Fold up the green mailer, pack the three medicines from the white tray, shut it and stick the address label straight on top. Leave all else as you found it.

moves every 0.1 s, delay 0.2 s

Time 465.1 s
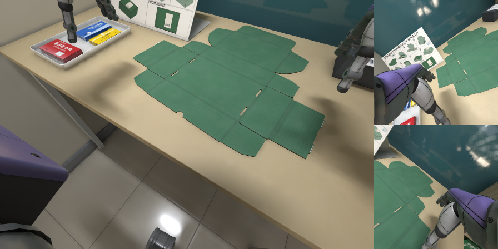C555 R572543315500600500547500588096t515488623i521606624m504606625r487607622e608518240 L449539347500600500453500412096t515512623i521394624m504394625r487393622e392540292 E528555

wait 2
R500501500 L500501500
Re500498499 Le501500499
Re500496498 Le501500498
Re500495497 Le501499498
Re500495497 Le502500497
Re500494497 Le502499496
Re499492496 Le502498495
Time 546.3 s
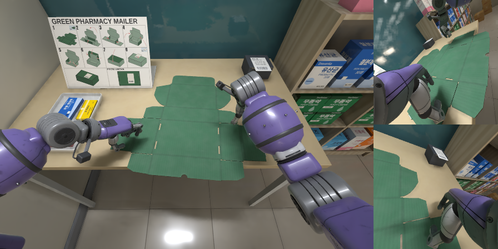C553 R551621352490599491570513570028t516517607i516576608m506543574r490540566e567584270 L451620326511599510429515431027t516482606i516423608m506457574r490460566e386565246 E507553

Rt498477515i503523513m498540546r498527550
Rt499477507i505516505m499559535r498555549
Rt499487501m500541517r498563526
Rt500494499i502504499m500522501
Rm500510499r500517497
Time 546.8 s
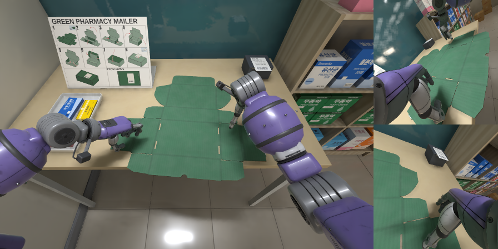C553 R551621352490599491570513570090t516492624i520602625m504591626r488579623e567584270 L451620326511599510429515431027t516482606i516423608m506457574r490460566e386565246 E507553

hold
hold
Rr500501500
hold
R491500500501491500500 L508501495500497500500
R477501500502478500500 L519503487500491500500
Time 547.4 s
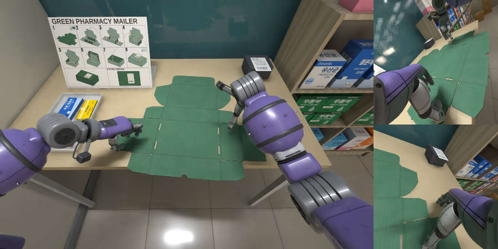C553 R551621352490599491570513570096t516488623i521606624m504606625r488607621e567584270 L451620326511599510429515431027t516482606i516423608m506457574r490460566e386565246 E507553

R468501499503469500500 L528504481500487501500
R465501499503465500500 L530505479500485501500
R466501500503465500500 L529505480500485501500
R464501500503465500500 L530505481500485500500
R464501500503465500500 L530504481500485500500
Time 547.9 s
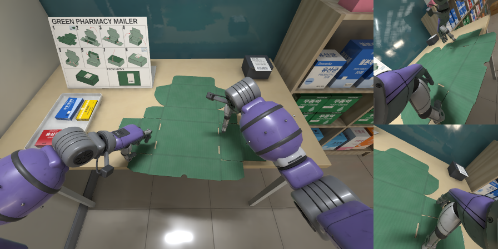C553 R540621352494599491538510592096t516488623i521606624m504606625r488607621e569585268 L461622320509599511441514421027t516482606i516423608m506457574r490460566e393575240 E507553

R465501499503465501500e505494505 L529505480499486501500
R466501500503466501500e504492508 L529505480499486501500
R465501500503465501500 L530505480500486501500
R465501500503466500500 L530505481500485501500
R465500499503466500500 L530504481500485501500
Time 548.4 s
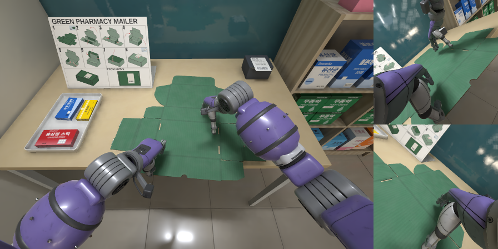C553 R520622351500600495471505596096t516488623i521606624m504606625r488607621e571583270 L478625308505599512466513407027t516482606i516423608m506457574r490460566e413593228 E507553

R473500500502474501500 L523503486500489501500
R488500500501487501500 L511502493
hold
R500500500 L499500500
R500500500500500500500
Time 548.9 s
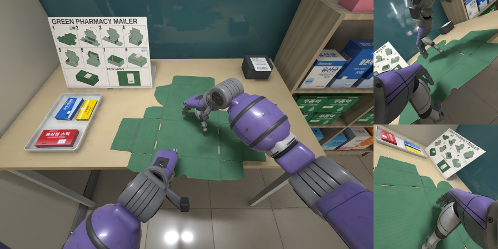C553 R508622351501600499434501575096t516488623i521606624m504606625r488607621e568579275 L488626302502599512483512402027t516482606i516423608m506457574r490460566e433600218 E507553

hold
hold
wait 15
R501514500 L501510500
R501525501 L502519500
R500524500 L501516500
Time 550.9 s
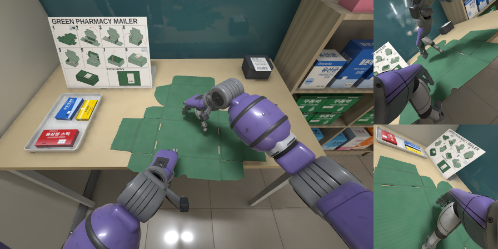C553 R508622351501600499434501575096t516488623i521606624m504606625r488607621e568579275 L488626302502599512483512402027t516482606i516423608m506457574r490460566e433600218 E507553

R500514500 L500506500
R501510499
R501512499
R501512499m500502501
Rt499500500
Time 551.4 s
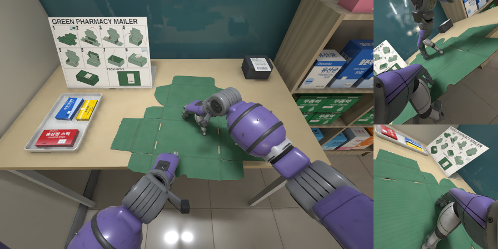C552 R508629352500600500434500575096t516488623i521606624m504605624r488607621e566581274 L489632302502599512483512402027t516482606i516423608m506457574r490460566e433599218 E507553

Rm499504502
hold
Rm499505502
hold
Rm500506501 L500500503
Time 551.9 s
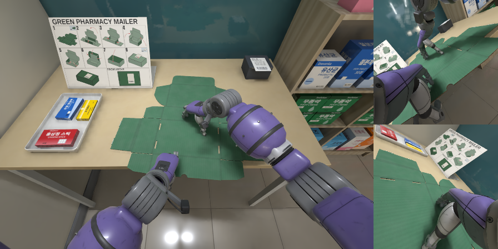C552 R507630352499600502434497575096t515487623i521606624m504604625r488607621e567582274 L488632302502599512483512402027t516482606i516423608m506457574r490460566e433599218 E507553

Rm500507500
hold
Rm499508500
hold
Rm499508500
Rm499509500 L500503501504499499500
L499509500513499497500
Rm499510500 L499512500519500496500
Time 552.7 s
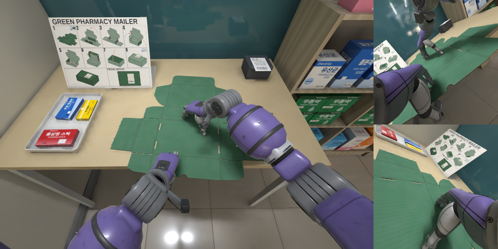C552 R507629352499600503434497575096t515488623i521606624m504604625r488607621e567582273 L488632302502599512483512402027t516482606i516423608m506457574r490460566e433599218 E507553

L499511503522500496500
Rm499510499 L501506509517500497500
L502501514
L501490518500500500500
Rm500502500 L500480516492500502500
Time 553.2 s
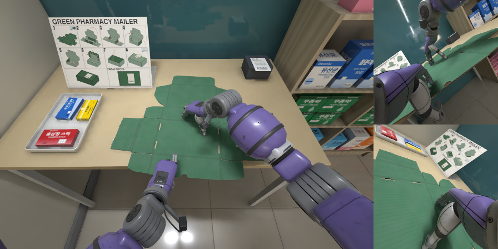C552 R507630352499600502434497575096t515488623i521606624m504608626r488607621e567582273 L489635304506592538485538409027t516482606i516423608m506457574r490460566e433596206 E507553

Rm500500501 L500474514487500502500e495509538
Rm500498501 L502473515484500503500e502510545
Rm500497501 L502479513486501502500t499499499
Rt500502501m501495501
Rt500503501m501495501 L501495503
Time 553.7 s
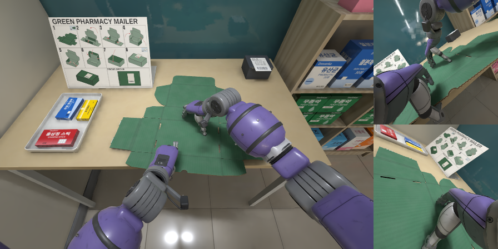C552 R507629353500600501434500575096t515486622i521606624m503613625r488607621e566581274 L489627311504596527485527405029t517484607i516423608m506457574r490460566e433600220 E507553

Rt500504501m501494502 Lt499498499
Rm501492502
Rm501491502 Lt499498498
Rt500505502m501490502 L500495509497500501500t499497498
Rt500506502m501489502 L500488520492500502500
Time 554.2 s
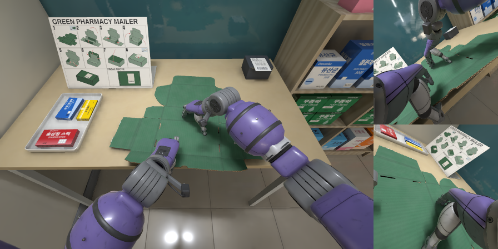C552 R507629353501600500434501575096t515485622i521606624m503612624r488607621e566581275 L489624312504598521483521404029t516484607i516423608m506457574r490460566e434601225 E507553

Rt501506502m502488502 L501484530492500502500t500499499i500501499
Rt501506501m502487502 L503487534495500501500t500497499i500503499m500500499r500500499
Rt501506502m502487503 L502494533t500494499i501506498m500500497r500500497
Rt500507502m501487503 L502501530t500491498i501507498m500500497
Rm501487503 L502506526t500494499i500504499m500500497r500500497
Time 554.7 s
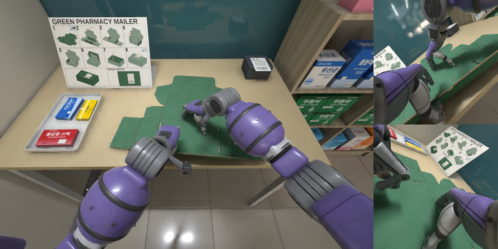C552 R507630353500600501434500575096t515487623i521606624m504611624r488607621e566581274 L489620320502599513483513402028t516483607i516424607m506457574r490460566e438602238 E507553

Rt500507502m501487503 L502509523t500493499i500502500m500500497r500500497
Rt500508502 L501511519t500497499i499498501m500500497r500500497
L500512515t500498499i499497501m500500497r500500497
L500510511t500499500m500500497r500499498
Lm500500499r500499500
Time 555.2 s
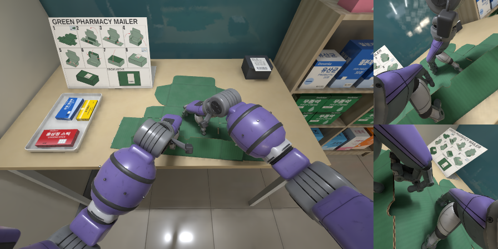C552 R507630353499600502434498575096t516490624i521606624m504606625r488607621e566582274 L491622333502599512483512402021t517480606i517430606m506456569r490460561e441601247 E507553

L499502501r500499500
Rt500504501 L499500494r500500501
L498498489
L498497486t500496500i501503500
R502506497 L498497485m500500501
